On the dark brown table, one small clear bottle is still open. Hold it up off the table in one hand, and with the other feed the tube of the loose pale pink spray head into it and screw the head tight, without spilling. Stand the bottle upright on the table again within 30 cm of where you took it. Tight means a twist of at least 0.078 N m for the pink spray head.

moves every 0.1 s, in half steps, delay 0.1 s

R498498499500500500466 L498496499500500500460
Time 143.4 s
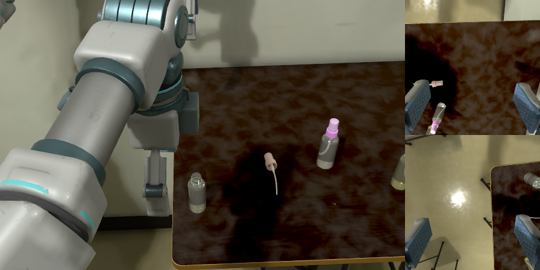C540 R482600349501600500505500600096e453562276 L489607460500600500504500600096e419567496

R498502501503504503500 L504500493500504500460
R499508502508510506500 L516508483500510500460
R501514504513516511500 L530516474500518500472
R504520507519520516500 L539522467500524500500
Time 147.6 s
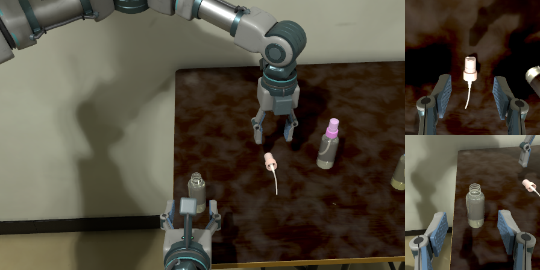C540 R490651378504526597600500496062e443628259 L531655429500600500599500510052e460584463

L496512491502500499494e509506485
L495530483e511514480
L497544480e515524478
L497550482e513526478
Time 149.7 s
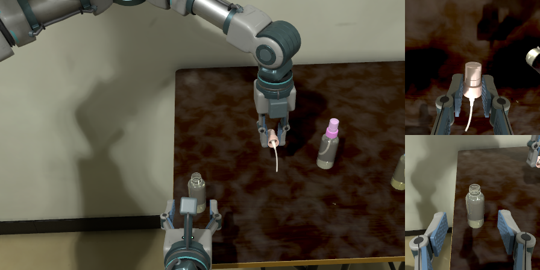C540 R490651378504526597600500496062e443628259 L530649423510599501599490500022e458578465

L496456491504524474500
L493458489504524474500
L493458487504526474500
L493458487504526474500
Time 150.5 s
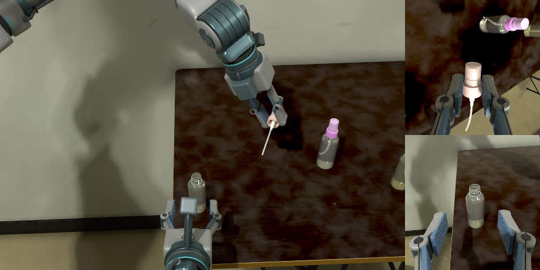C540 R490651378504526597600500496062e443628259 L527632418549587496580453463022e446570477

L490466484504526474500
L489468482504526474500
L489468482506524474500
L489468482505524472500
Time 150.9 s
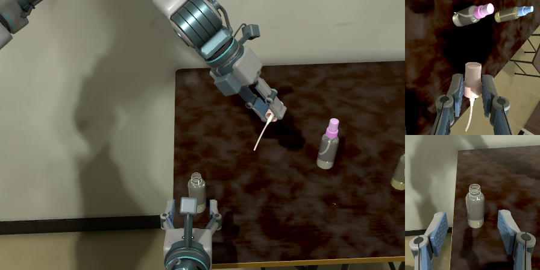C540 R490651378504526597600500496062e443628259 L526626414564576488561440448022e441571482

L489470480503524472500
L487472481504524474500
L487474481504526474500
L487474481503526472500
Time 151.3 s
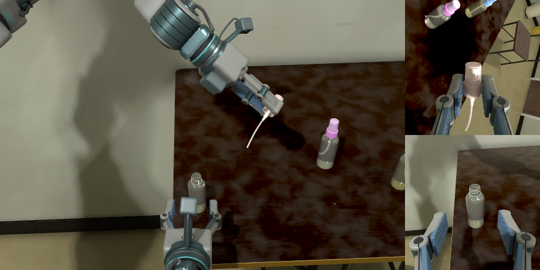C540 R490651378504526597600500496062e443628259 L523620410575562477536432436022e437573487

L487474481503524472500
L486476479504524474500
L486478477504526474500
L486478479503526472500
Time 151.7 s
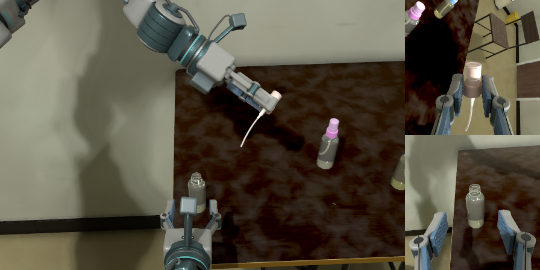C540 R490651378504526596600500496062e443628259 L521615406580547463509429430022e433577491

L484478479503526472500
L484480479503524472500
L484482477503524472500
L486482477504526474500
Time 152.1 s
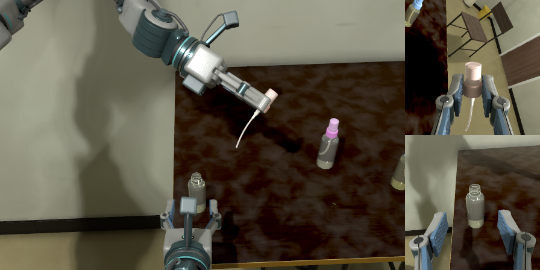C540 R490651378504526596600500496062e443628259 L518611401580531449481432429022e430583494

L486482479506526474500
L484484479505524472500
L484486477503524472500
L484486479504526474500
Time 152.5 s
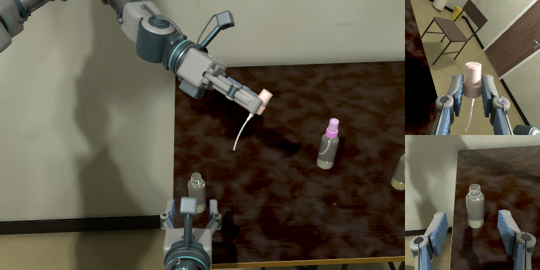C540 R490651378504526596600500496062e443628259 L515608397574517435454442433022e429588496

L484486479504524474500
L485488483503520479500
L489492488500514484500
L494494493500508492500
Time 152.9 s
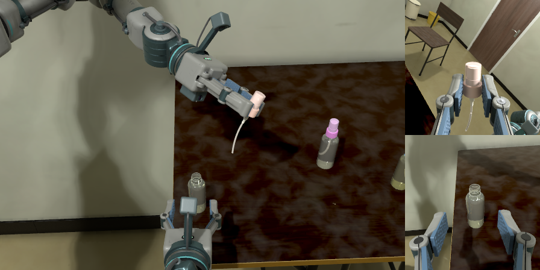C540 R490651378504526596600500496062e443628259 L512607393565507425436452440022e428595497

hold
hold
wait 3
L497496497499500498500
hold
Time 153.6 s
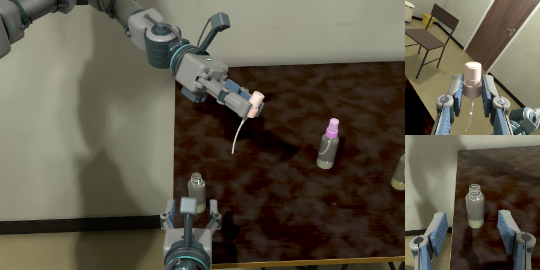C540 R490651378504526596600500496062e443628259 L512606393565507424435453440022e428596497

L497496497
hold
hold
R501512518 L494494493502506493500
R504528540 L491492490503512487500
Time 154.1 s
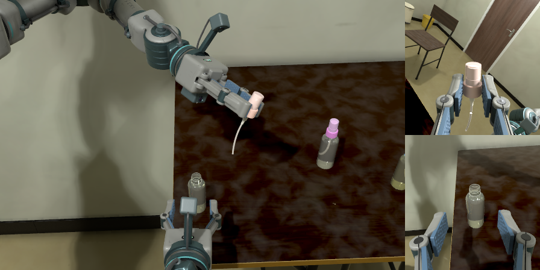C540 R490651379504526596600500496062e444629260 L512606393564506424434454441022e428597497

R505540561e523524558 L490492486503518481500
R506542573 L487490483504522476500
R504530565 L485490483504524474500
R500520549 L483492484504524474500
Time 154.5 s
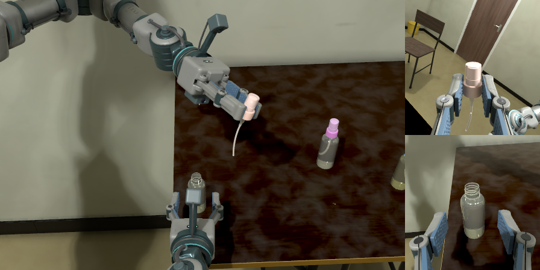C540 R491660393504526597600500496062e449634273 L510605390553499415420467450022e429607495

R499510529 L485492483504524474500
R500502515500502500465 L485492481504524474500
R500498506 L485494483504524474500
L486494485504524476500
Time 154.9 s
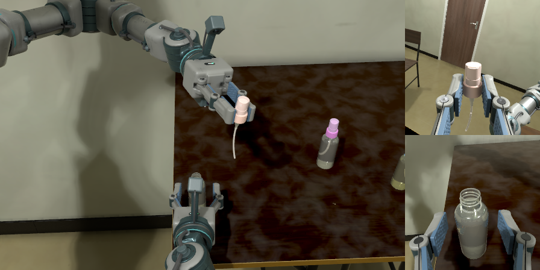C540 R492663399504526597600500495059e450635278 L507604386536494407407486466022e431615492

L488496487503520481500
R498496499 L491496490502514485500
L494496493502508491500
hold
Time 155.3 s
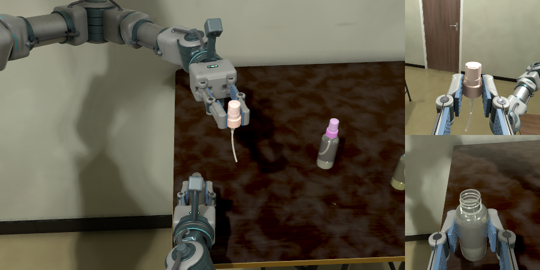C540 R492663399505526597600500495033e450635278 L505604384522492403402499478022e434618489

hold
L498496499
R498494499
R499478498
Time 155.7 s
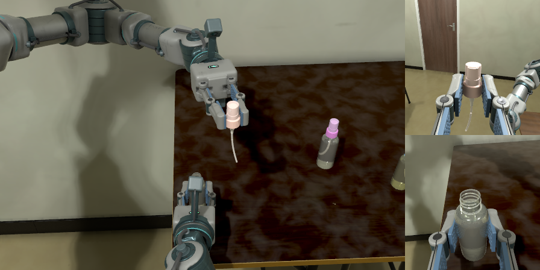C540 R492663399505526597600500495032e450635278 L505604384521492403402500479022e434618489

R501462496
R505450488500506500500
R513446480500514500500
R518450475500520500500
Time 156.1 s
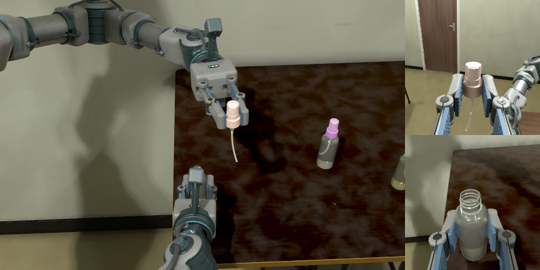C540 R493655398508526596600500492032e453626274 L505604384521492403402500479022e434618489

R522458472499526498500
R523466469500528500500
R524472467500528500500
R524478467500528500500
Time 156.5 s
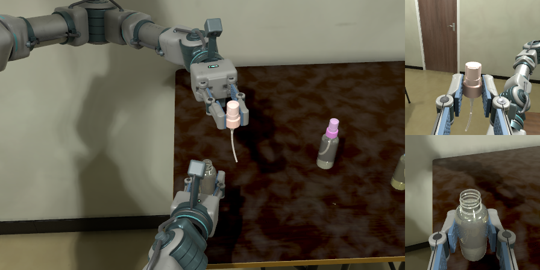C540 R498647392527526593596500472032e456607269 L505604384521492403402500479022e434618489

R526480464500528500500
R524482467500528500500
R523484469498528501500
R520482474498530501500
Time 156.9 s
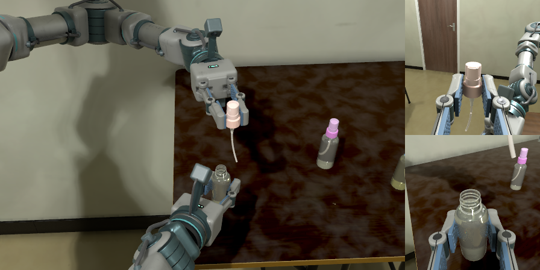C540 R504643385546525585588501452032e458591271 L505604384521492403402500479022e434618489

R515480479499528498500
R509480485499516498500
R504482491
R499486496
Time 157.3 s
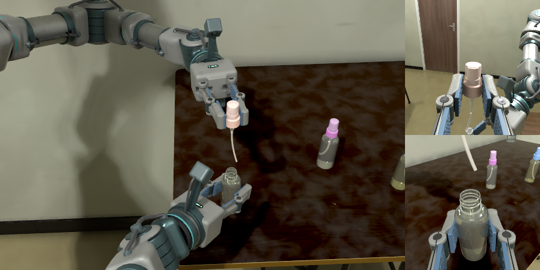C540 R508640381559526577579500439032e458583273 L505604384521492403402500479022e434618489

hold
hold
hold
L493502496
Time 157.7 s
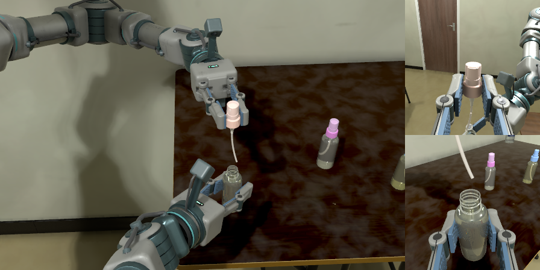C540 R508639381559526577579500439032e458583273 L505604384521492403402500479022e434618489

L488506493
L488514493
L492520494499500498500
L498524492
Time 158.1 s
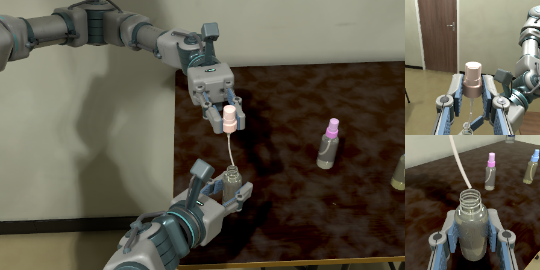C540 R508639381559526577580500439032e458583273 L504607383521492403402500479022e433620489

L502526491
L504526491
L504526493
L502526493
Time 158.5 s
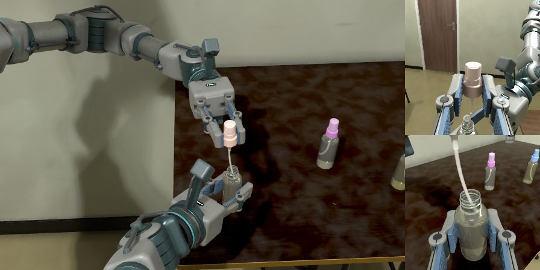C540 R508639381559526577580500439032e458583273 L505613382521491403402501479022e433624487

L500526494
L501526496
L501526496
L499520496
